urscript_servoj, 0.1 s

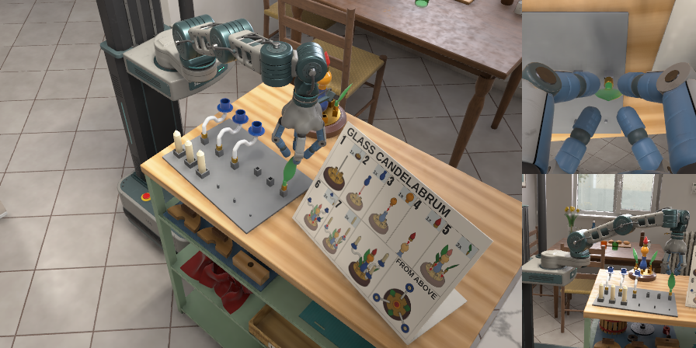R joints 13 3 57 29 -61 96 94, 702 -142 143, -1 -9 -100, 64 -77 7, 31, tips 0 -25 157, 25 0 157, 0 25 157, -25 0 157. Torso joints 587. Base. Camera 1267 -898 1042, -47 51 -72, 74 67 0
servoj([0.2346, 0.0610, 0.9981, 0.5024, -1.0601, 1.6770, 1.6442])
rq_move(206)
set_thumb([0.000, -0.025, 0.157])
set_index([0.025, 0.000, 0.157])
set_middle([0.000, 0.025, 0.157])
set_ring([-0.025, 0.000, 0.157])
set_torso([0.587])
set_base([0.000, 0.000, 0.0000])

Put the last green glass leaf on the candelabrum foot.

servoj([0.2519, 0.0678, 1.0694, 0.4443, -1.1687, 1.6690, 1.7291])
rq_move(207)
set_index([0.024, 0.000, 0.157])
set_middle([0.000, 0.024, 0.157])
set_ring([-0.026, 0.000, 0.157])
set_base([0.000, 0.000, -0.0001])
